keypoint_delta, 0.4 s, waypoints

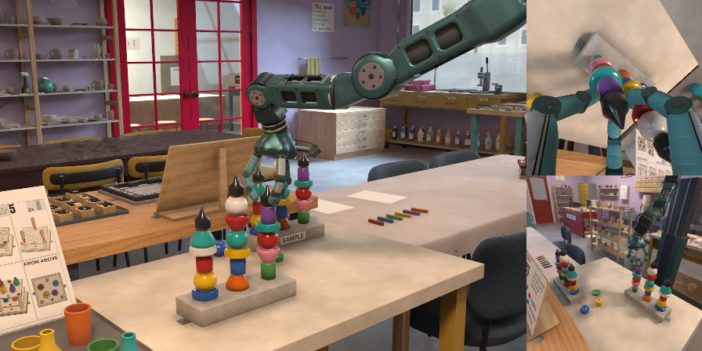R 7 314 1379, -16 96 -21, -62 -26 -74, 41, tips 0 -29 152, 25 14 152, -25 15 153. Base. Camera 549, 0 19 98, 100 1 0

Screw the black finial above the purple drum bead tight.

R474500506504499496602501479t500501500i500500500m500500499 B499500500
